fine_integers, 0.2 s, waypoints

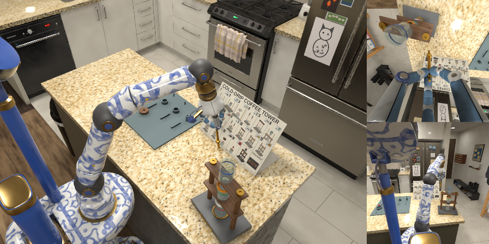R 488 -243 437, 24 -12 -96, 47 88 1, 3, tips 0 -6 146, 10 6 146, -9 6 146. Base. Camera -104 -739 1163, 48 55 -68, 75 -66 0
48787,-24271,43705,7059,27875,-799,334,0,-628,14583,974,631,14617,-931,607,14595,0,0,0

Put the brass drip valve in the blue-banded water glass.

45580,-26872,47741,8287,27424,-908,0,0,218,14093,-517,-9,13715,465,143,13871,1,6,-1
